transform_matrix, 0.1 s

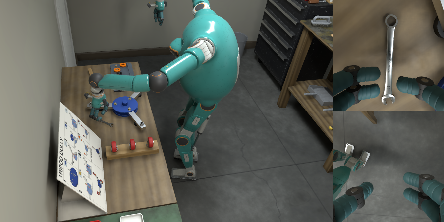R 307 -310 210, 0 0 -100, 47 -88 0, 40, tips 0 -29 145, 12 28 146, -12 28 146. L 490 492 37, -1 -1 -100, -35 -94 1, 19, tips 0 18 129, 12 -18 130, -12 -17 130. Base. Camera 46 1694 1187, 6 -75 -66, -99 -13 5
right matrix: 0.883 0.470 0.001 0.307 0.470 -0.883 0.004 -0.310 0.002 -0.003 -1.000 0.210; gripper: 0.040; thumb: 0.000 -0.029 0.145; index: 0.012 0.028 0.146; middle: -0.012 0.028 0.146
left matrix: 0.938 -0.346 -0.007 0.490 -0.346 -0.938 -0.009 0.492 -0.004 0.011 -1.000 0.037; gripper: 0.019; thumb: 0.000 0.018 0.129; index: 0.012 -0.018 0.130; middle: -0.012 -0.017 0.130
base: 0.000 0.000 0.000

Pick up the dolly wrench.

right gripper: 0.039; index: 0.012 0.027 0.146
left matrix: 0.938 -0.346 -0.007 0.490 -0.346 -0.938 -0.009 0.492 -0.004 0.011 -1.000 0.035; middle: -0.012 -0.017 0.131
